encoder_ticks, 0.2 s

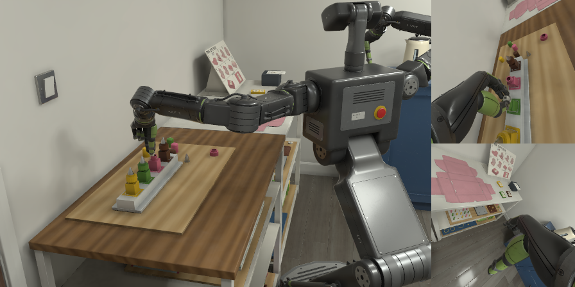R joints -1 114 33 121 -77 74 -136, 382 -306 313, 0 0 -100, 100 0 0, 96, tips 15 -12 123, 21 106 124, 4 106 125, -13 107 122, -28 104 102. L joints 80 131 -79 82 126 -73 -57, 134 676 162, 0 0 -100, -99 11 0, 9, tips 15 -34 124, 24 -58 125, 6 -59 125, -10 -42 57, -22 -41 52. Torso joints 342. Base. Camera -1220 925 707, 88 -31 -36, -34 -94 -3
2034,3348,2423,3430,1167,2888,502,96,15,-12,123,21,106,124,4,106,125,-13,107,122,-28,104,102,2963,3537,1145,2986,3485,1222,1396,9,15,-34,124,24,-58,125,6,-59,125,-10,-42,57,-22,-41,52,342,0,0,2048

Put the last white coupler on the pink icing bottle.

2035,3348,2424,3429,1168,2889,501,96,15,-12,123,21,106,124,4,106,125,-13,107,122,-28,104,102,2934,3492,1182,3022,3468,1259,1476,0,16,-44,121,23,-53,123,6,-53,123,-11,-42,56,-22,-42,51,341,0,0,2048
